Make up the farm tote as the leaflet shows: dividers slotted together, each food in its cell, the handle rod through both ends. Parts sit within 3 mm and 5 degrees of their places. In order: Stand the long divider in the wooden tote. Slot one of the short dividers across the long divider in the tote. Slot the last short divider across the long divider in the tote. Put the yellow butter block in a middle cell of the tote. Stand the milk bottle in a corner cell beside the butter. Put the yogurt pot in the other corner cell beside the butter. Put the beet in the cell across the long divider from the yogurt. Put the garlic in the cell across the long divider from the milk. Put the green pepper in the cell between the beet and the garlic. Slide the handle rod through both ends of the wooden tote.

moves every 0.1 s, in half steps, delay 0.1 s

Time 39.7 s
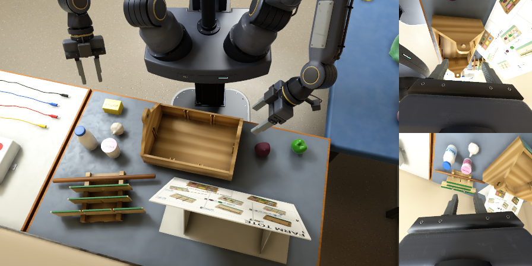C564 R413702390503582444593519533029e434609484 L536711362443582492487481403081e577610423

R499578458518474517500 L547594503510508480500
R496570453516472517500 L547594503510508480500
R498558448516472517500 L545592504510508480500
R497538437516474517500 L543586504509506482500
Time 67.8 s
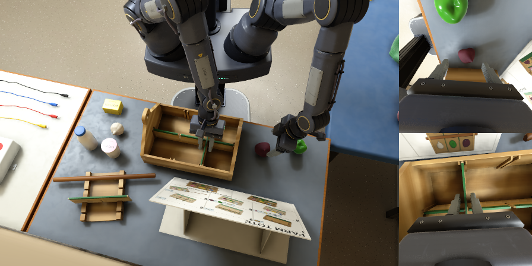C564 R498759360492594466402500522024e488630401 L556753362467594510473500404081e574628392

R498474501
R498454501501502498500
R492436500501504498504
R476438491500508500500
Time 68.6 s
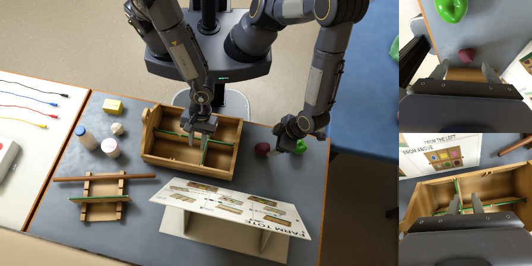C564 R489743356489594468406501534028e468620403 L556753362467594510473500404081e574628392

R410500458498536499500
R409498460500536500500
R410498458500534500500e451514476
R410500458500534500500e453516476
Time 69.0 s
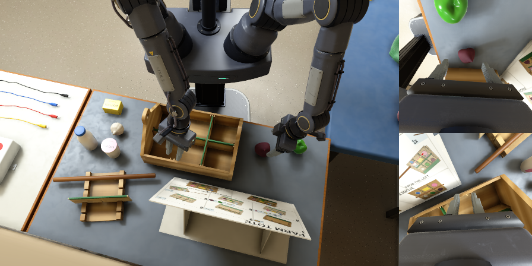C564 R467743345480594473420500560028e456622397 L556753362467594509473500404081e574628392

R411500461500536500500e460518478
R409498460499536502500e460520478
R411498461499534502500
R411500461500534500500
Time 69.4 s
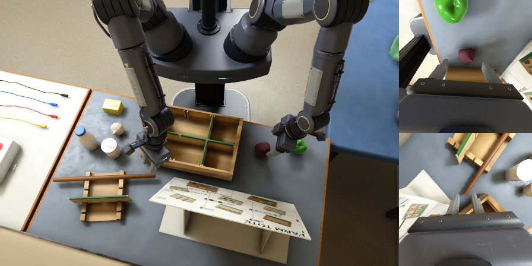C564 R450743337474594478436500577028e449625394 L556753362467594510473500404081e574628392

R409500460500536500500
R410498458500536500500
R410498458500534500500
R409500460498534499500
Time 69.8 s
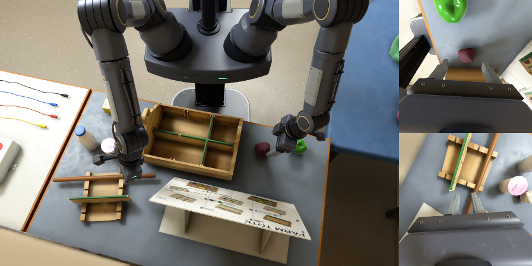C564 R431744328469594486459500591028e441631389 L555753362467594509473500404081e574628392

R411500461498536501500
R419500463499532502500
R425500464500530500500
R443506474500522500500
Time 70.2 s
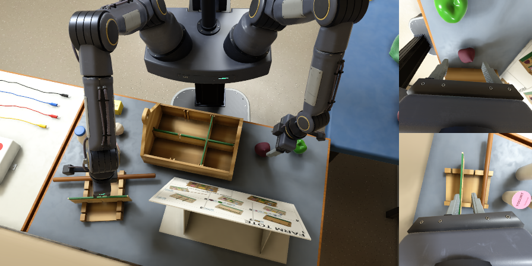C564 R410744318466594496486500599028e433643382 L555753362467594509473500404081e575628392

R466512486500514500500
R485510494
R496508499
hold
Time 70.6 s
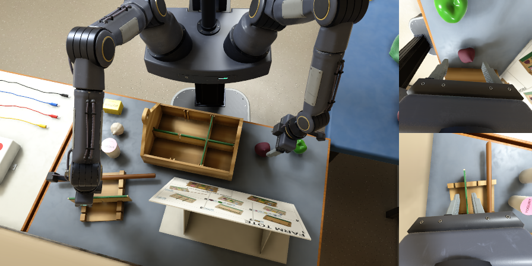C564 R403746315467594499496499600028e431647380 L555753362467594510473500404081e574628392

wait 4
R501498502
hold
R501498502
hold
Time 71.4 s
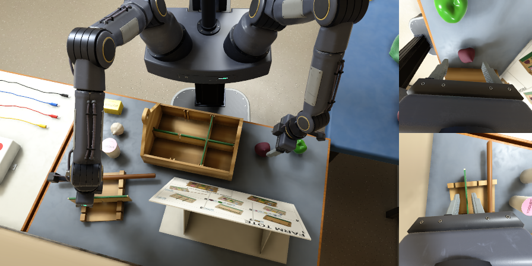C564 R404747315466594499496500600028e432647380 L555753362467594510473500404081e574628392

hold
R501508502
R501520504
R498534506499500502500
R496542505
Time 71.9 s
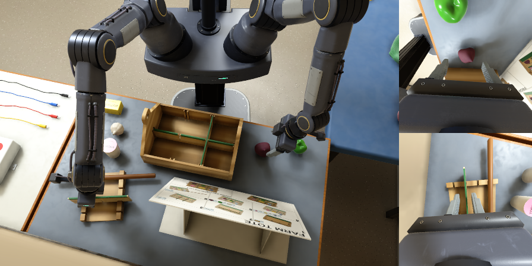C564 R404750315466594499495500600028e432648379 L555753362467594510473500404081e574628392

R499540504
R499532504
R499520502
R499510502
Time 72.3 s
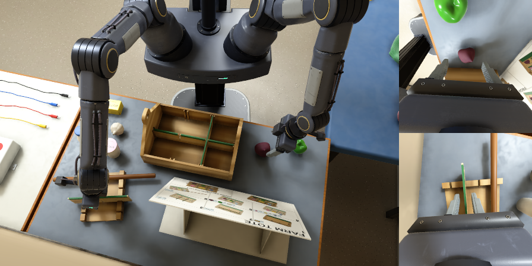C564 R404758315466594499495500600028e432653377 L555753362467594510473500404081e574628392

hold
hold
R501500502500502500472
hold
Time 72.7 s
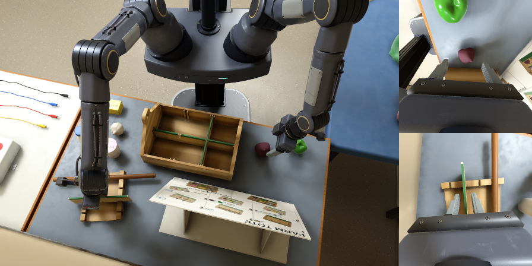C564 R404759315466594499496500600028e432654377 L555753362467594510473500404081e574628392

hold
R499498502
hold
hold
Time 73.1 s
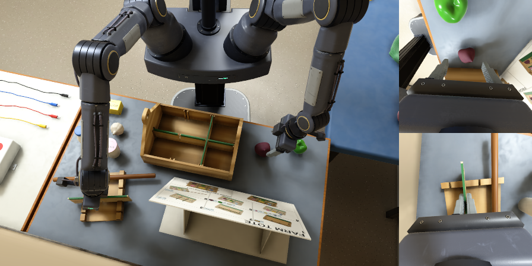C564 R404759315466594499496500600003e433654377 L555753362467594510473500404081e574628392

hold
hold
R499488502e493496504
R501478502
R501464504498498499500
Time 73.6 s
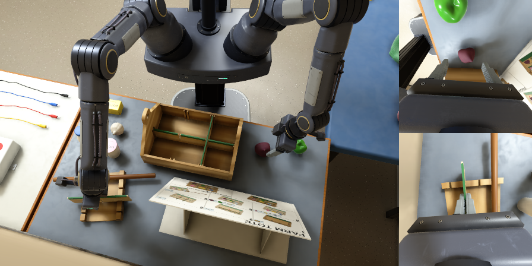C564 R404757315466594499496500600003e432653377 L555753362467594510473500404081e574628392

R507450506500496500500
R518448516500490500500
R533452524500482500500
R545458533500474500500
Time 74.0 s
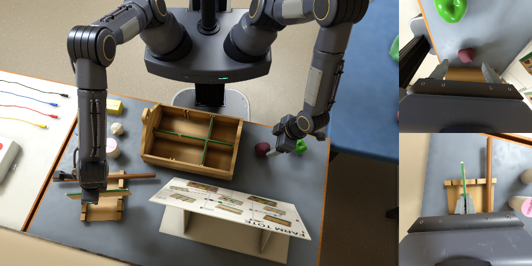C564 R407747318466594496488500599003e433643382 L555753362467594510473500404081e574628392

R557462543500468500500
R562462546500464500500
R562464546500464500500
R560472544502466501500
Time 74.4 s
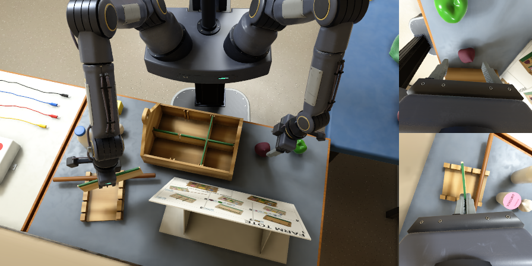C564 R419740326467594488466501594003e436632389 L555753362467594510473500404081e574628392

R562480546502466501500
R565490549500466500500e507468533
R565496549500466500500e508474529
R567498550501464498500e515476527
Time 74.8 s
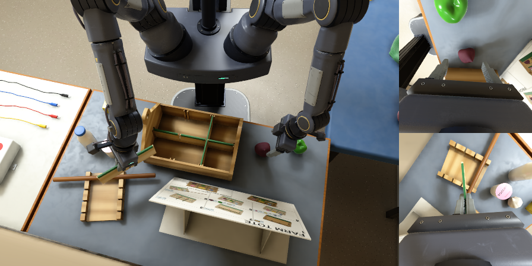C564 R432737336471594480443500582003e439623398 L555753362467594510473500404081e574628392

R569498550501464498500e520478524
R569500550500464500500e521480522
R569500550500464500500
R568500552500464500500
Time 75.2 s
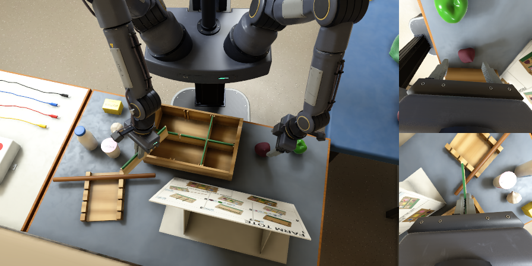C564 R447737347478594473423500563003e443618404 L555753362467594510473500404081e574628392

R567498550500466500500
R566500552500466500500
R566500552500466500500
R563500549501468498500
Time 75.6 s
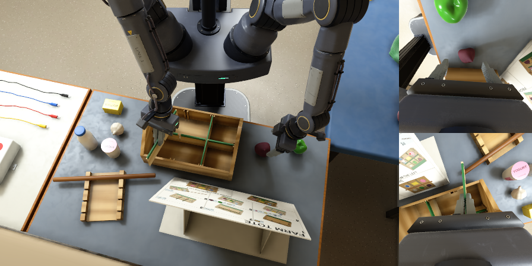C564 R462737357485594468409500541003e449614409 L555753362467594510473500404081e574628392

R557504543502470499500
R541508532502478501500
R524512519500488500500
R510512509
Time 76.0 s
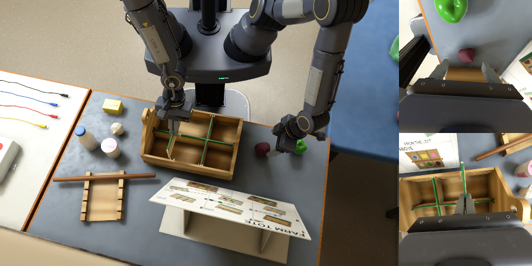C564 R474738365492594466403500522003e456613411 L556753362467594510473500404081e574628392

R501508504
R498504501
R498502501500500500500
hold
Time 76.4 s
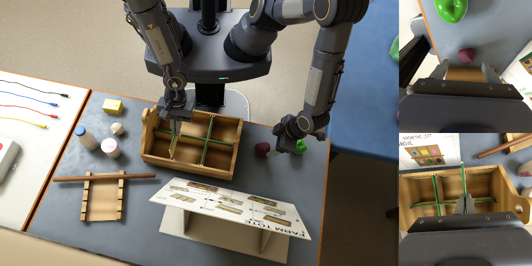C564 R474740366493594466402500522003e458613411 L556753362467594510473500404081e574628392

hold
hold
hold
hold
R498498501
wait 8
R499502502
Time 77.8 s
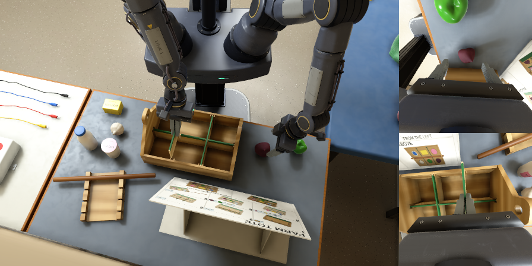C564 R474740365492594466402500522003e457613410 L556753362467594510473500404081e574628392

R499504502
R499506502
R499506502
R499508502
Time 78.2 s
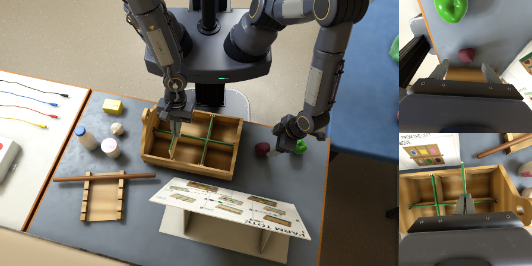C564 R474741365492594466402500522003e459614410 L556753362467594510473500404081e574628392

R499508502
R499508502
R499508502
R499508502
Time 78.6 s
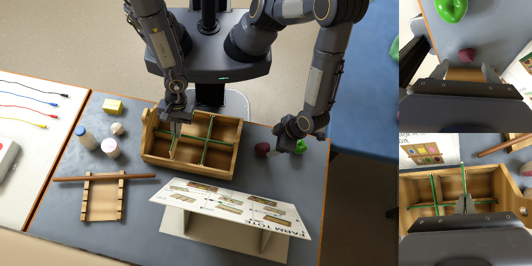C564 R474743365492594466402500522003e461615409 L556753362467594510473500404081e574628392

R499508504
R497508503
R499508502
R499508502e507508490
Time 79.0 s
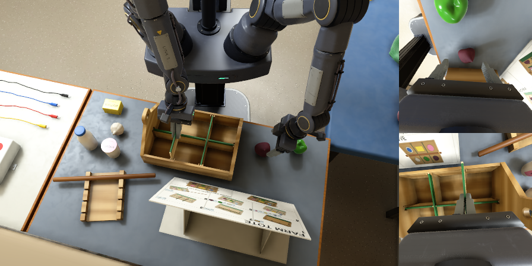C564 R474745366492594466402500522003e464616408 L556753362467594510473500404081e574628392

R499508502e505506491
R498506501
hold
hold
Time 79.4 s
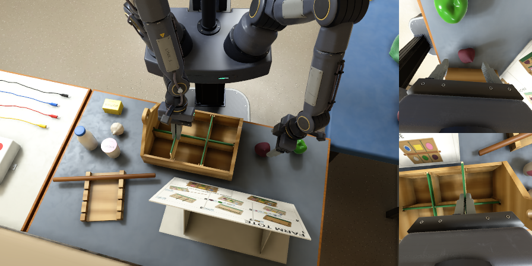C564 R474746365492594466402500522003e466617406 L556753362467594510473500404081e574628392

R499508502
R499518502
R499526504
R499532504
